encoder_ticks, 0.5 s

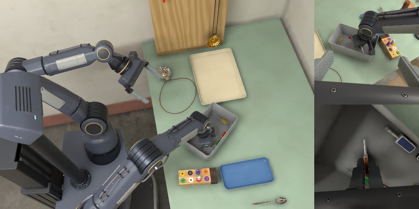R joints -44 70 -10 65 -17 50 48, 525 153 802, 19 1 -98, -3 100 0, 6. L joints 6 -38 -4 122 15 54 133, 313 250 1137, 69 -37 -62, -44 -90 5, 110. Torso joints 454. Camera 414 -386 2193, -7 47 -88, 100 -3 -9
1552,2850,1940,2786,1851,2616,2593,6,2113,1611,1997,3439,2222,2666,3557,110,454

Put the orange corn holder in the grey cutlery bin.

1547,2851,1934,2790,1848,2609,2599,21,2113,1611,1997,3439,2222,2666,3557,110,454
